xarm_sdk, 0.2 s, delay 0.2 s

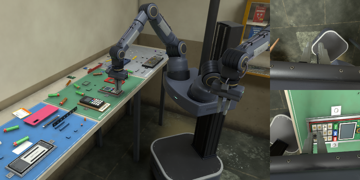R 504 -60 895, 0 0 -100, 70 -72 0, 8. L 200 473 1024, 0 0 -100, 58 -82 0, 15. Base. Camera 772 1070 1535, -27 -83 -49, -95 31 1
right.set_servo_cartesian([503.8, -59.9, 895.2, 180.0, 0.1, 44.2])
right.set_gripper_position(63)
left.set_servo_cartesian([200.2, 473.3, 1023.6, 179.7, 0.0, 35.1])
left.set_gripper_position(117)
base.move(0.0, 0.0, 0.0)

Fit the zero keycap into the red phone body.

right.set_servo_cartesian([503.1, -60.8, 885.5, 180.0, 0.1, 44.2])
right.set_gripper_position(45)
left.set_servo_cartesian([200.1, 473.2, 1023.6, 179.7, -0.1, 35.1])
base.move(0.0, -0.1, 0.0)
